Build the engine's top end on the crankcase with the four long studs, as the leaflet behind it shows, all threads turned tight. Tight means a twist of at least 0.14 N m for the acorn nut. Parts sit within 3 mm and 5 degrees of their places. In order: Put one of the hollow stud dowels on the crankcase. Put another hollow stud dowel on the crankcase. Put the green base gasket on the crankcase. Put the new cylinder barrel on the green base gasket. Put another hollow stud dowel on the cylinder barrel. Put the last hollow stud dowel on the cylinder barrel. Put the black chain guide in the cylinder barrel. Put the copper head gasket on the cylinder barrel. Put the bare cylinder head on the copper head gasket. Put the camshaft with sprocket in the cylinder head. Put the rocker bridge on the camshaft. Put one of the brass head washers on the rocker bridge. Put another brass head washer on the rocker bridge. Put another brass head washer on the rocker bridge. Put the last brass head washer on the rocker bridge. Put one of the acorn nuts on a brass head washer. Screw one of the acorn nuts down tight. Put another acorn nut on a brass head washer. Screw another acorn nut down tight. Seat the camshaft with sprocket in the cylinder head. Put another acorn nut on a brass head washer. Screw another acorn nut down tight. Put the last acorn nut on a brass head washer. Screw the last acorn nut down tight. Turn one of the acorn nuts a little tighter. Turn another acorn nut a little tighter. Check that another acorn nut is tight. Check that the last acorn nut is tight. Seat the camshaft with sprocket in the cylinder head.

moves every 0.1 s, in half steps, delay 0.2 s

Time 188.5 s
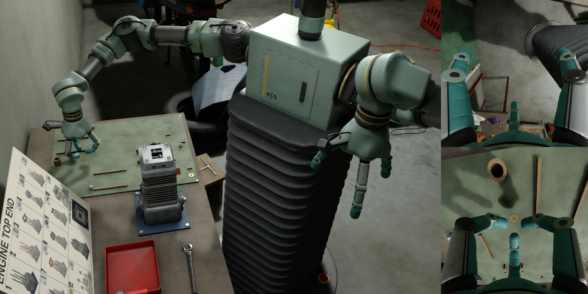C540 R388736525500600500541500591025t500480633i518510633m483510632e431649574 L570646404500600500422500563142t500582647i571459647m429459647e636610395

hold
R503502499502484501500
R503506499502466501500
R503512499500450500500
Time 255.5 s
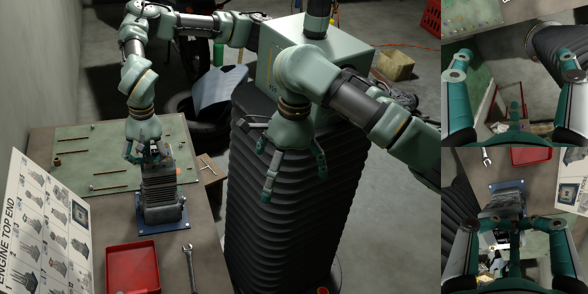C540 R456685460500600500415500552011t500486632i512507633m489507633e449619530 L536647410500600500449500586142t500582647i571459647m429459647e595610380

R502498502500636502500m508495494
R502496502500636502500
R502496502500638500500
R502496502500638500500m509496494
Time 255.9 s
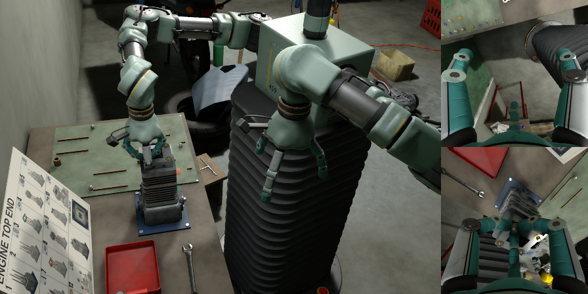C540 R456685460500600500483500599009t500488632i510507631m489506632e448622530 L536647410500600500449500586142t500582647i571459647m429459647e595610380

R502498502500638500500
R502498502500636500500e497532495
R501498504500636500500i493494494
R499498504500636500500
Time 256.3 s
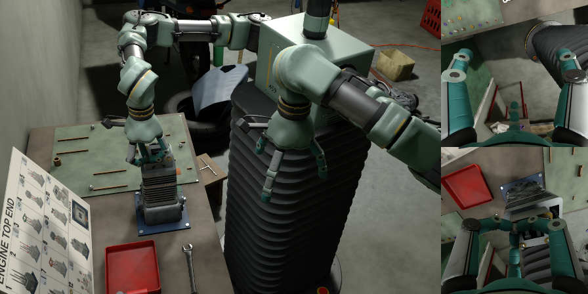C540 R456685460500600500564500577009t500488632i510507632m489506632e448625530 L536647410500600500449500586142t500582647i571459647m429459647e595610380

R499498504500636500500
R499498504500636500500
R499498504500636500500
R501498504502638500500e502532490
